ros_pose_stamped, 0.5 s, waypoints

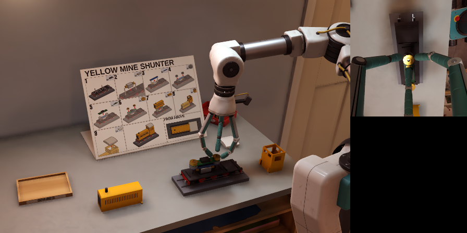R 484 -19 104, 0 0 -100, -74 68 1, 29, tips 0 -21 199, 18 11 199, -18 10 199. Camera -419 768 878, 72 -50 -48, -54 -84 5
pose: {position: {x: 0.4840, y: -0.0190, z: 0.1044}, orientation: {x: 0.403, y: -0.915, z: -0.003, w: 0.001}}
gripper: {position: 0.0288}
thumb: {thumb_x: 0.0000, thumb_y: -0.0212, thumb_z: 0.1993}
index: {index_x: 0.0179, index_y: 0.0105, index_z: 0.1992}
middle: {middle_x: -0.0177, middle_y: 0.0102, middle_z: 0.1994}

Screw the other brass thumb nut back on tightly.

pose: {position: {x: 0.4841, y: -0.0188, z: 0.1041}, orientation: {x: 0.891, y: -0.455, z: 0.000, w: 0.000}}
gripper: {position: 0.0291}
thumb: {thumb_x: 0.0000, thumb_y: -0.0213, thumb_z: 0.1993}
index: {index_x: 0.0181, index_y: 0.0106, index_z: 0.1991}
middle: {middle_x: -0.0179, middle_y: 0.0102, middle_z: 0.1995}
